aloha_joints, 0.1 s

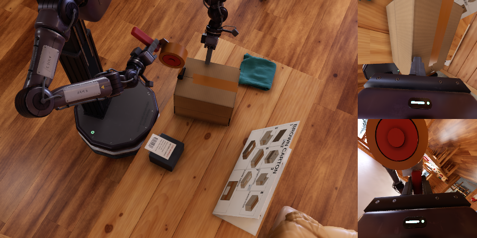R joints 20 80 -68 128 -4 29 -8, 317 -64 366, 16 97 -18, -69 -2 -73, 22. L joints 83 27 -122 79 -24 20 -29, 526 18 213, 2 -59 -81, 3 -81 59, 0. Torso joints 933. Base. Camera 668 -909 1624, -12 40 -91, 96 28 0
[1.455, 0.474, -2.122, 1.378, -0.419, 0.347, -0.502, 0.00, 0.351, 1.393, -1.189, 2.235, -0.073, 0.501, -0.142, 0.20, 0.933, 0.000, 0.000, 0.000]

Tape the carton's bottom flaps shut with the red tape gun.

[1.452, 0.468, -2.124, 1.372, -0.421, 0.344, -0.500, 0.03, 0.361, 1.397, -1.179, 2.239, -0.084, 0.500, -0.115, 0.11, 0.933, 0.000, 0.000, 0.000]
